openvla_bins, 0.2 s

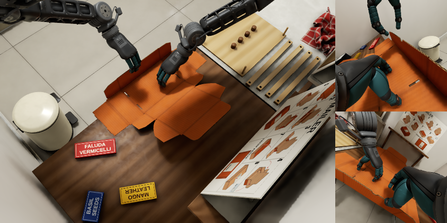R -141 -189 1162, 8 53 85, 71 56 -42, 32, tips 15 23 124, 21 70 126, 4 71 125, -12 71 122. L 2 -155 1254, -7 43 90, 73 -60 34, 79, tips 14 2 124, 21 -92 125, 4 -91 124, -12 -94 122. Base. Camera 1079, 5 -43 -90

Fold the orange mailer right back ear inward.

121 135 119 128 121 101 121 128 127 128 128 129 128 128 129 128 128 129 128 127 117 105 130 124 120 238 128 136 127 127 122 127 128 121 128 128 122 128 128 128 128
